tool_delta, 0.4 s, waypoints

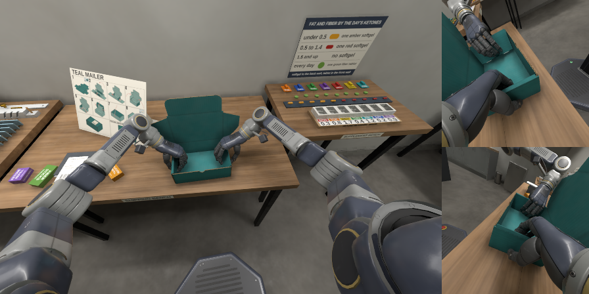R 24 587 407, -16 94 -31, -97 -20 -11, 28, tips 15 28 123, 21 68 125, 4 72 124, -12 74 121, -28 71 109. L -190 603 379, -2 96 -27, -99 -6 -13, 5, tips 16 -35 124, 20 -55 125, 4 -56 124, -13 -66 119, -27 -63 109. Base. Head -9 50. Camera 623, 0 77 64, 100 0 0

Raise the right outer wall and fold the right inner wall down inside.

R498495507500502499479t500510498i499489498m500494500r500498500l500499500 L501500506498502500495t503483494i500508497m500500500r499496503l500500500 B500500500
